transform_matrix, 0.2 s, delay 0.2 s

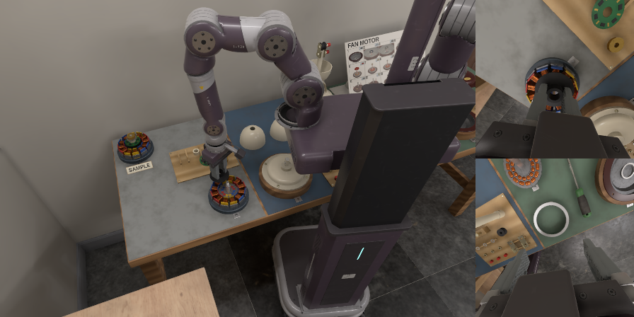R 232 -333 248, 0 0 -100, 0 -100 0, 94. L 73 432 117, 0 0 -100, 71 -70 0, 27. Base. Camera -665 402 967, 68 -3 -73, -8 -100 -3
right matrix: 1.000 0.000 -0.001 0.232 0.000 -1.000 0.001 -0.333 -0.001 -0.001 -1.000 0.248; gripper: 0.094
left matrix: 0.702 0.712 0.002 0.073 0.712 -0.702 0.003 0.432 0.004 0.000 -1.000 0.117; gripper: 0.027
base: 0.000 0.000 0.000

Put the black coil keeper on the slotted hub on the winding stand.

left matrix: 0.703 0.711 0.000 0.068 0.711 -0.703 0.000 0.428 0.000 0.000 -1.000 0.117; gripper: 0.021
